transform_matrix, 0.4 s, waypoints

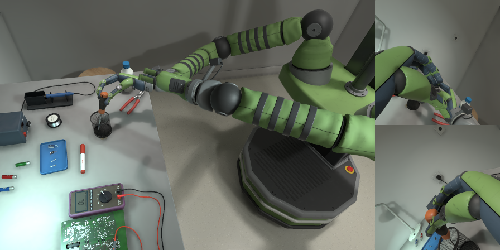R 889 -372 148, 93 35 -13, 36 -93 9, 22, tips 16 22 148, 23 57 143, 6 61 144. L 742 -238 290, -16 -81 -56, -89 36 -26, 54, tips 15 -6 146, 23 -76 143, 6 -76 144. Camera 1046 328 835, -39 -52 -76, -85 52 8
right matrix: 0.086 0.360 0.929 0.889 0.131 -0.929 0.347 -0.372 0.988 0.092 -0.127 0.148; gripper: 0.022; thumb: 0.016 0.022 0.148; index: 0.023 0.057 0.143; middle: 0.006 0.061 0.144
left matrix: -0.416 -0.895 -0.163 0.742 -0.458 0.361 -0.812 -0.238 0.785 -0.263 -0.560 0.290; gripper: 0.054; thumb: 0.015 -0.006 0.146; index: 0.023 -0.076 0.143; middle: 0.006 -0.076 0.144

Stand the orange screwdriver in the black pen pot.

right matrix: 0.070 0.359 0.931 0.886 0.122 -0.929 0.349 -0.373 0.990 0.089 -0.108 0.134; gripper: 0.008; thumb: 0.017 0.047 0.146; index: 0.021 0.041 0.136; middle: 0.006 0.050 0.139
left matrix: -0.418 -0.894 -0.160 0.742 -0.460 0.361 -0.811 -0.238 0.783 -0.265 -0.563 0.290; index: 0.023 -0.075 0.143
